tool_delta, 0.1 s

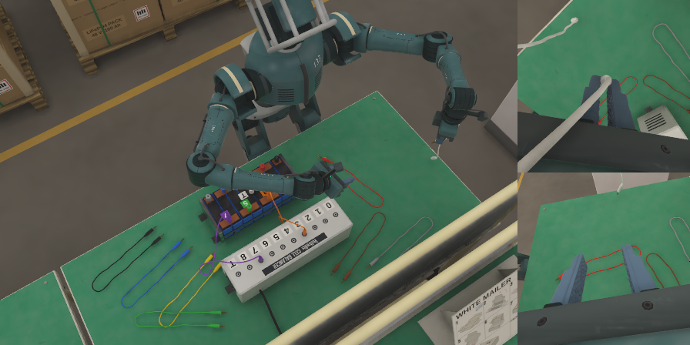R 213 1350 699, 66 58 49, 60 -1 -80, 44. L 519 1320 805, 0 100 0, -33 0 -95, 10. Base. Camera 1617, -4 88 47, 100 4 0

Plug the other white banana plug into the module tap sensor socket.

L500500500500500500490 B500500500
